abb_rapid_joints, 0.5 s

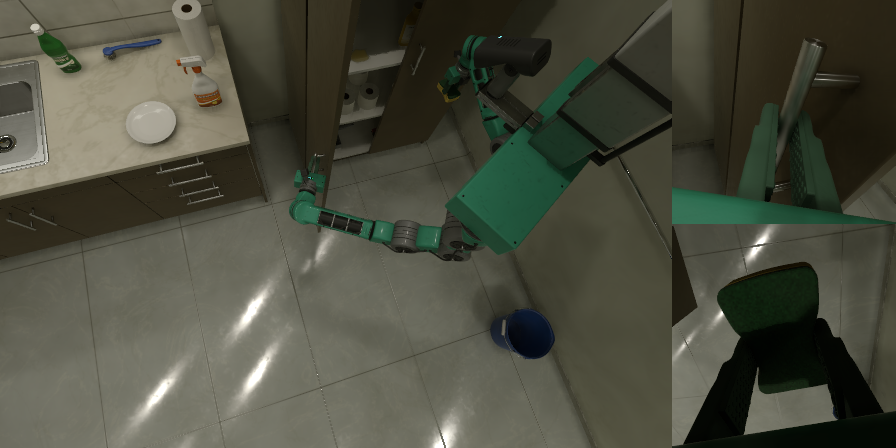R joints 19 -33 78 71 112 157 115, 385 -368 118, 0 0 -100, -37 -93 0, 46. L joints 30 -13 59 45 114 -105 124, 549 278 135, 54 -83 -16, -84 -55 0, 12. Torso joints 379. Base. Camera 135 743 1392, 13 -25 -96, -71 -70 9
T_ROB_R: MoveAbsJ [19.2,-33.1,78.4,70.7,112.2,157.0,114.9], vmax, fine, tool0;
T_ROB_R: g_MoveTo 46.2;
T_ROB_L: MoveAbsJ [30.0,-13.2,58.9,44.6,114.1,-105.0,124.0], vmax, fine, tool0;
T_ROB_L: g_MoveTo 11.8;
Set_torso [379.4];
Set_base [0.0,0.0,0.0];

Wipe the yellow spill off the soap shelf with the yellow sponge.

T_ROB_R: MoveAbsJ [19.2,-33.0,78.5,70.5,112.1,157.1,114.8], vmax, fine, tool0;
T_ROB_R: g_MoveTo 43.8;
T_ROB_L: MoveAbsJ [30.3,-8.8,56.9,41.4,114.3,-105.3,123.2], vmax, fine, tool0;
T_ROB_L: g_MoveTo 0.5;
Set_base [0.0,-0.1,0.0];
